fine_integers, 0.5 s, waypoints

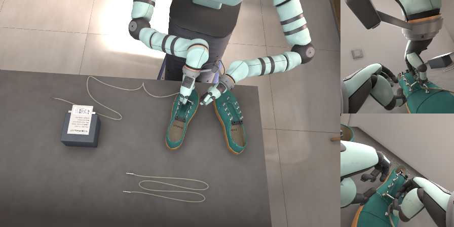R 549 38 65, 10 7 -99, 98 -18 9, 0, tips 14 32 90, 16 44 92, 5 37 57. L 548 90 77, 49 -57 -66, -79 3 -61, 7, tips 14 -26 91, 15 -53 91, 6 -37 62. Base. Camera 1020 50 1014, -39 -5 -92, -28 96 6
54915,3807,6507,23998,19982,1966,0,1449,3162,9039,1622,4367,9173,526,3702,5658,54809,9017,7681,-17529,22268,-12715,677,1413,-2564,9091,1469,-5348,9137,550,-3653,6205,0,0,0

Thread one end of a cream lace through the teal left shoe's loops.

55163,5438,6368,23986,19985,1974,0,1461,3383,8942,1669,4065,8992,521,3699,5682,54795,9016,7668,-17529,22269,-12712,703,1419,-2571,9091,1458,-5338,9127,470,-3669,6182,0,18,-1
